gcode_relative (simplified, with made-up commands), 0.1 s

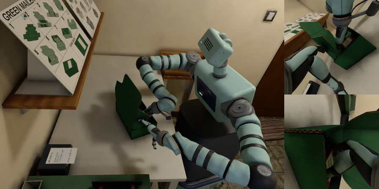R 509 -36 51, 23 -59 -77, 94 34 2, 62, tips 13 1 105, 17 76 105, 1 74 104. L 525 122 97, 28 -37 -89, -31 84 -44, 81, tips 12 31 89, 13 -109 90, 3 -111 91. Base. Camera 776 649 824, -29 -72 -64, -95 31 8

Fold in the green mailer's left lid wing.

T1 G91 G1 X0.0 Y0.0 Z0.0 A0.0 B0.0 C0.0 S46.7
T2 G91 G1 X0.6 Y-11.5 Z1.1 A0.4 B-1.8 C-0.2 S80.6
